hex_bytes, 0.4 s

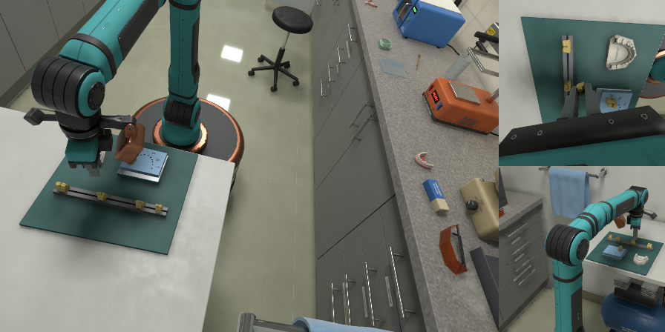R -219 583 389, -1 100 0, -15 0 99, 13. Camera 673, 18 78 60, 98 -22 0

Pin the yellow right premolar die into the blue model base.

54E9D77FC7EF7FC234FFF
